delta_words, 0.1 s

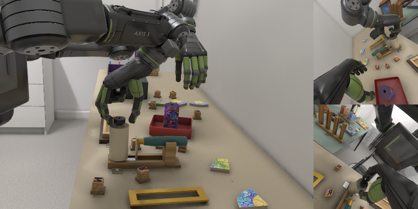R -67 239 645, 0 100 -1, -99 0 -15, 35, tips 15 22 124, 23 71 126, 6 71 126, -10 40 66, -22 39 59. L 88 191 846, -1 100 0, -26 0 96, 64, tips 15 -7 124, 21 -86 126, 4 -86 125, -13 -87 121, -28 -89 109. Base. Camera 358, 2 30 95, 100 -6 0

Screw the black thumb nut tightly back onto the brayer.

R down 1 near 1 ccw 1 close 6t500505500i500495500m500494500r500500499l500500500 L right 0 close 1t500500500i500500500m500500500r500500500l499501500 B500500500
